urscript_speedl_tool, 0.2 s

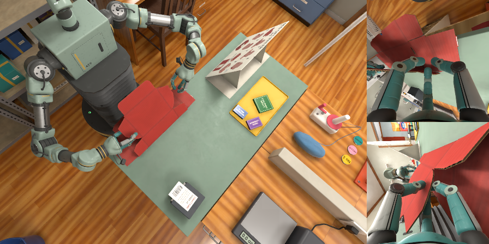R -144 991 236, 78 25 58, -49 82 30, 0, tips 0 -14 144, 4 1 143, -7 1 144. L 69 985 492, -28 88 -37, 53 47 70, 16, tips 0 16 147, 14 -8 147, -14 -8 147. Base. Camera 1919, 9 95 29, 100 -10 0

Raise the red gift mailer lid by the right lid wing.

speedl(in_tool([0.014, -0.092, 0.002, 0.10, -0.19, 1.09]), a=5) # right
rq_move(254) # right
set_thumb([0.000, 0.000, 0.000]) # right
set_index([0.000, 0.000, 0.000]) # right
set_middle([0.000, 0.000, 0.000]) # right
speedl(in_tool([0.000, 0.000, 0.000, 0.00, 0.00, 0.00]), a=5) # left
rq_move(226) # left
set_thumb([0.000, 0.000, 0.000]) # left
set_index([0.000, 0.000, 0.000]) # left
set_middle([0.000, 0.000, 0.000]) # left
set_base([0.000, 0.000, 0.00])
